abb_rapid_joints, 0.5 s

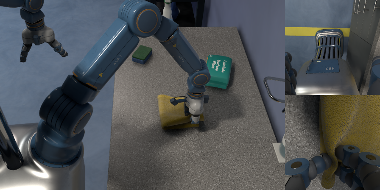R joints 36 35 -42 103 28 33 -90, 204 -595 49, 0 0 -100, 100 0 0, 3, tips 0 -13 113, 15 13 115, -15 12 115. L joints -49 32 -13 104 -11 58 134, 373 -64 260, 0 0 -100, 0 -100 0, 115, tips 0 72 116, 15 -71 117, -15 -71 117. Torso joints 288. Camera -643 -330 1036, 70 -6 -71, -10 -100 -1
T_ROB_R: MoveAbsJ [35.9,34.5,-41.9,102.8,28.3,33.4,-90.2], vmax, fine, tool0;
T_ROB_R: g_MoveTo 2.7;
T_ROB_R: Set_thumb [0.0,-13.0,112.7];
T_ROB_R: Set_index [15.3,12.7,115.1];
T_ROB_R: Set_middle [-15.3,12.0,115.4];
T_ROB_L: MoveAbsJ [-49.5,31.5,-13.1,104.3,-10.6,57.8,134.2], vmax, fine, tool0;
T_ROB_L: g_MoveTo 114.6;
T_ROB_L: Set_thumb [0.0,72.0,115.6];
T_ROB_L: Set_index [15.2,-70.6,117.3];
T_ROB_L: Set_middle [-15.2,-70.6,117.3];
Set_torso [287.9];

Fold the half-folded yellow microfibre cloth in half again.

T_ROB_R: MoveAbsJ [36.2,34.8,-41.6,102.7,28.5,33.1,-90.4], vmax, fine, tool0;
T_ROB_R: g_MoveTo 0.2;
T_ROB_R: Set_thumb [0.0,-11.7,112.0];
T_ROB_R: Set_index [15.4,11.6,114.7];
T_ROB_R: Set_middle [-15.4,10.6,114.9];
